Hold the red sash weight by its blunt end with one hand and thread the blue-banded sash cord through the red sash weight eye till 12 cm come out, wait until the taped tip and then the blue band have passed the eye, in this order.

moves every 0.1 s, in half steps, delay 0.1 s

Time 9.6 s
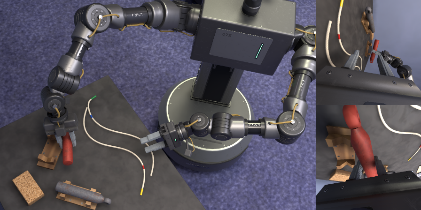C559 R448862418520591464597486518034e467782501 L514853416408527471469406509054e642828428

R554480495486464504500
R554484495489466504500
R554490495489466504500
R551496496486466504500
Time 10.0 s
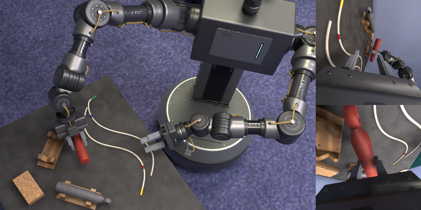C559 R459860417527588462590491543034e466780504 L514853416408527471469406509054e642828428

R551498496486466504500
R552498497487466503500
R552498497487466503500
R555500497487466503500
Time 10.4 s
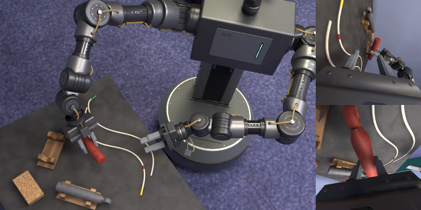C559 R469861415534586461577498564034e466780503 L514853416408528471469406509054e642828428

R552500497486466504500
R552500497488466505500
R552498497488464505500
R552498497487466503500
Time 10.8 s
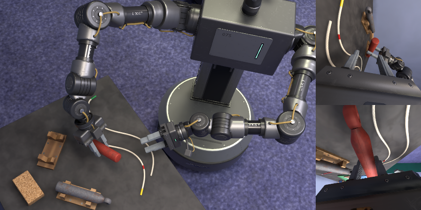C559 R479863414541584463559507581034e467780501 L514853416408528471469406509054e642828428

R547498497489470501500
R538498501490474502500
R528496500493480502500
R517494501496488502500
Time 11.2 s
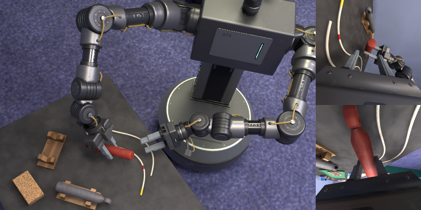C559 R489865413547582467540514591034e469780498 L514853416408528471469406509054e642828428

R510492501497494500500
hold
hold
hold
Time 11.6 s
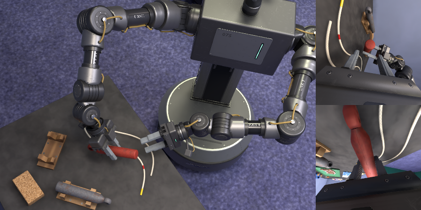C559 R491865413548581468534516593034e470780497 L514853416408527471469406509054e642828428

hold
hold
R502488504 L505496504
hold
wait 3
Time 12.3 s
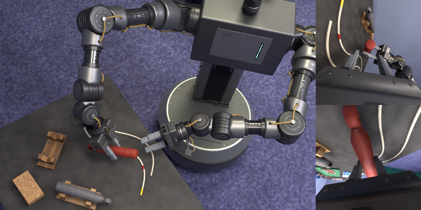C559 R491865413548581468534516593034e469780497 L515853416408527471469406509054e642828428

L494498500
L488500498
L477504496
L470508493
L462510489498500499500
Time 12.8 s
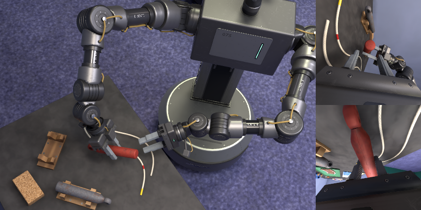C559 R491865413548582468534516593034e469780497 L512853416408527471469406509054e640828429

L459512489
L458512488
L459510489
L462508489
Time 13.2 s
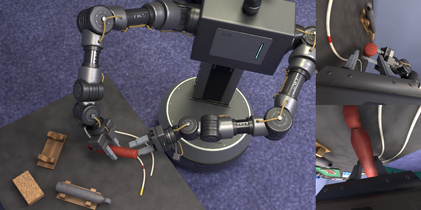C559 R491865413548582468534516593034e469780497 L503856413408528471468406510054e631829433

L464508490
L472506492
L483504496
hold
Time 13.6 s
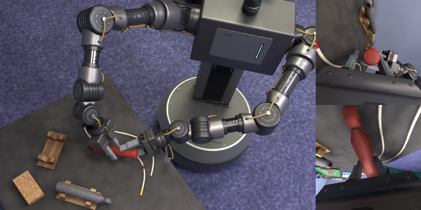C559 R491865413548581468534516593034e469780497 L496858411408528471468406510054e622831438

hold
hold
L502496501500500500460
L502496501500500500460
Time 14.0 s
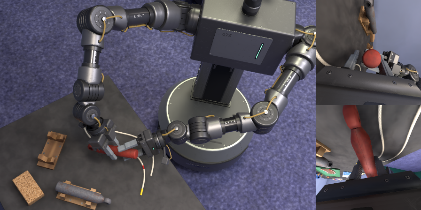C559 R491865413548581468534516593034e469780497 L495859410409528471468406510054e621831439

L502496501500500500460
L503498503500500500464
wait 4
R503496503499500502513
hold
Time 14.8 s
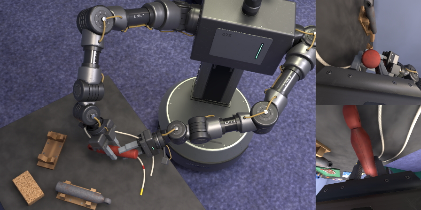C559 R491865413548581468534516593034e469780497 L495859410409528471468406510035e621831439

hold
hold
R502500504
hold
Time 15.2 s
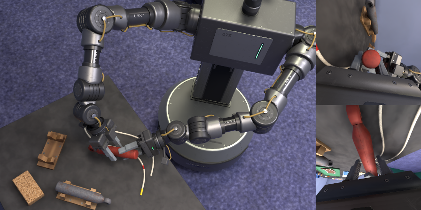C559 R491864413548582468534517593047e469780497 L495860410409530471466407510035e620830439

hold
hold
R494484508
R486470514
R479464519506506502500
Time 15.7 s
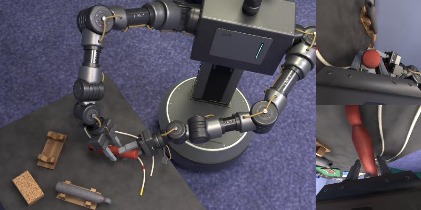C559 R491864413548582468534516593047e469780498 L495860410409530471466407510035e621830439

R477470528513512506500
R471478541521518510500
R462484557525522513500
R458492572528528516500
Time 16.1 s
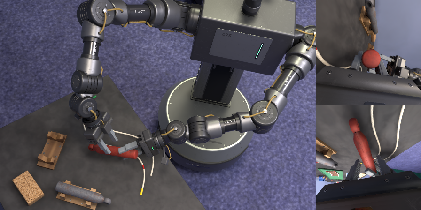C559 R485858418543586471540510591047e470774502 L495860410409530471466406510035e620830439

R453498581529532519500e518454525
R453508586530534520500
R455514585529534522500
R458522585528534523500e500486518
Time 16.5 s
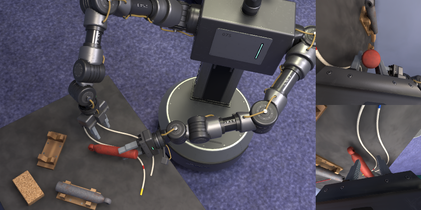C559 R476858434527594481558499581047e473765507 L495860410409530471466407510035e620830439

R457528582525534523500e494496516
R464532574522532524500e496500507
R470532561519528521500e503498497
R481528541513520516500
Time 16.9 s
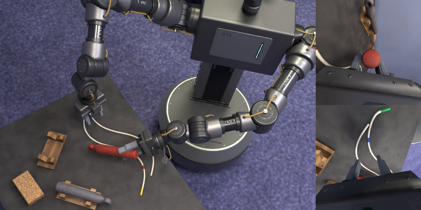C559 R467864449509599493576497565047e472764511 L495860410409530471466407510035e621830439

R491524526508514512500
R497514513505508507500
hold
R502498501
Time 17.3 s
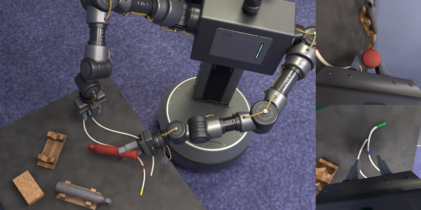C559 R464869455500600500583500556047e473764509 L495860410409530471466406510035e621830439

hold
hold
R503504503500500500468
R505510504
R506520505
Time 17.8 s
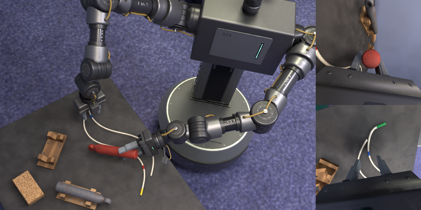C559 R464869455500600500583500556047e473764509 L495860410409530471466406510035e621830439

R508524506
R506526508500502500500
R504522508500504500500
R499516510500508500500
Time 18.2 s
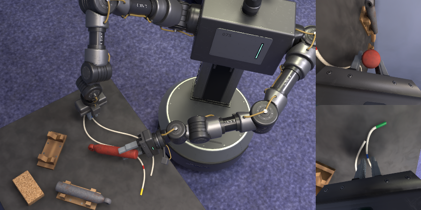C559 R465875456500600500583500555015e471767508 L495860410409530471466406510035e621830439

R496512515499514502500
R492506522499522502500
R490500528500528500500
R489498532500532500500
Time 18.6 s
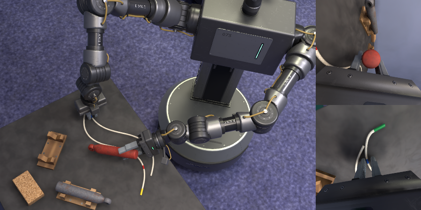C559 R464878459500600500588500547015e469769510 L495860410409530471466406510035e621830439

R490498531500532500500
R493498530500530500500
R494498526500526500500
R496498523500520500500
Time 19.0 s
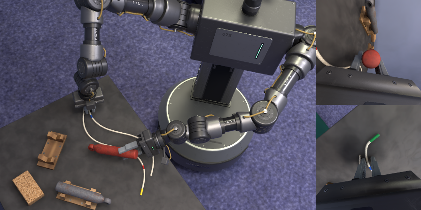C559 R462878465500600500596500527015e466770516 L495860410409530471466406510035e621830439

R496498517502514501500
R499498510
hold
hold
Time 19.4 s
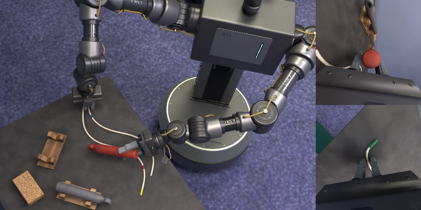C559 R460878468500600500599500516016e465771519 L495860410409530471466406510035e621830439

R503498503500500500484
hold
hold
hold
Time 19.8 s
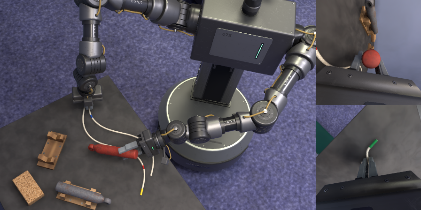C559 R461878468500600500599500516005e465771519 L495860410409530471466407510035e620830439

hold
hold
R498494499498488499500
R495492496497474500500
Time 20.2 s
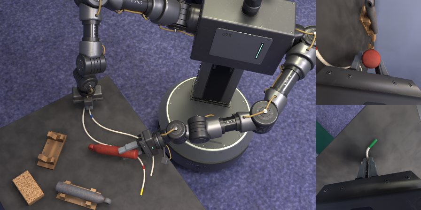C559 R461878468500600500599500516005e465771519 L495860410409530471466406510035e620830439

R491486492497458500500
R491484489497446500500
R492480485497438500500
R491480482496432502500
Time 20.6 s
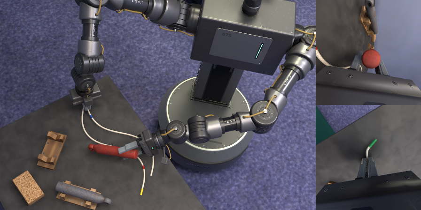C559 R459876466501600499591500542005e466770519 L495860410409530471466407510035e621830439

R493480481496430502500
R495482481496430502500
R500482479496430502500e521480478
R502484476496430502500
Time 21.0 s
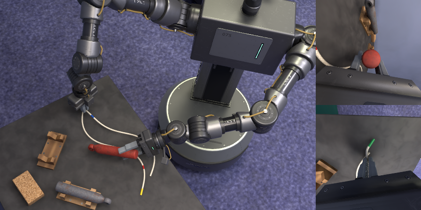C559 R457873462501600497561502579005e468767516 L495860410409530471466407510035e621830439

R505486475496428502500
R508488475495430503500e505500488
R509490476495430503500e502502491
R512490476495430503500e499506492
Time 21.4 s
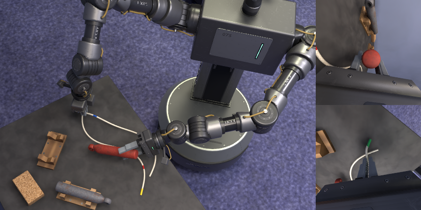C559 R457870457502600495516504599005e472764512 L495860410409530471466406510035e621830439

R514492478495428503500e502504488
R516492477495430503500e505502488
R518494479496430505500e502506488
R518494479496430505500e501506490
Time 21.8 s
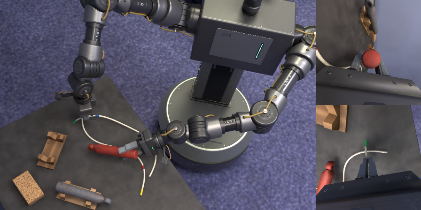C559 R460869452503600493467507594005e472764510 L495860410409530471466407510035e620830439

R520496480495430506500e496510492
R521498478493430505500e501504490
R521500481493430505500e501506490
R521498481495430506500e501506490
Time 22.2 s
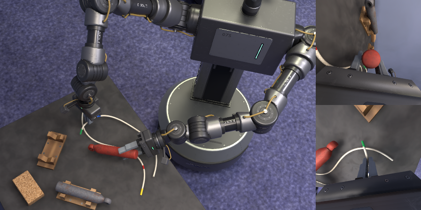C559 R463869447503600491426508567005e472766508 L495860410409530471466407510035e621830439

R523500482495430506500e501506490
R524500484495430506500e498508490
R526502485495428506500e501506490
R524504487494432508500
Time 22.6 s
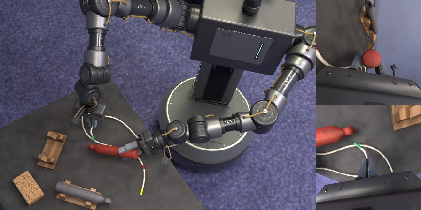C559 R467870443504599490403506524005e472767506 L495860410409530471466406510035e621830439

R523504488493436505500e501506493
R521504494493446505500e494510498
R515504497496458505500e496506499
R512502502497470503500
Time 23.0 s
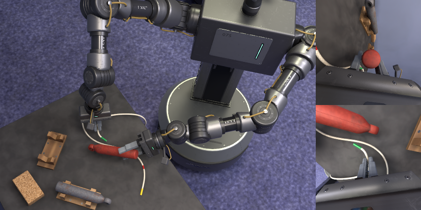C559 R472871441505599488402502479005e472768504 L495860410409530471466406510035e621830439

R509500502499484502500
hold
hold
hold
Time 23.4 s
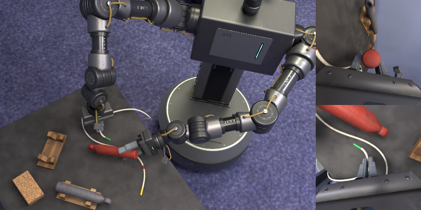C559 R473872441505599487406500466005e472768504 L495860410409530471466406510035e620830439

hold
hold
hold
hold
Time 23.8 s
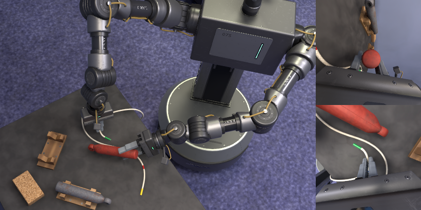C559 R473872441505599487406500466005e472768504 L495860410409530471466406510035e621830439

hold
hold
hold
hold
